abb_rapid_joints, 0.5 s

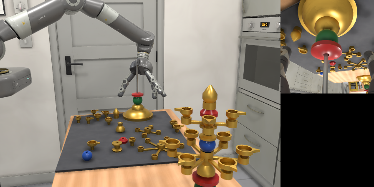R joints -27 56 -8 67 -42 93 21, 655 137 126, -18 -45 -87, 93 -37 0, 149, tips 0 -86 178, 30 123 158, 0 87 179, -30 119 161. Torso joints 841. Base. Camera 616 -1077 438, 4 97 -25, 100 -5 -2
MoveAbsJ [-26.8,56.4,-8.5,66.8,-41.9,92.6,20.6], vmax, fine, tool0;
g_MoveTo 148.9;
Set_thumb [0.0,-85.6,177.9];
Set_index [30.3,123.2,158.4];
Set_middle [0.0,86.6,178.9];
Set_ring [-30.3,119.3,161.2];
Set_torso [840.5];
Set_base [0.0,0.0,0.0];

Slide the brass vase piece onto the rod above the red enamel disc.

MoveAbsJ [-27.4,57.0,-8.7,64.2,-42.6,95.5,19.2], vmax, fine, tool0;
g_MoveTo 151.8;
Set_thumb [0.0,-93.1,176.1];
Set_index [30.3,125.1,156.8];
Set_middle [0.0,90.1,177.5];
Set_ring [-30.3,124.8,156.8];
Set_base [-0.1,0.0,0.0];
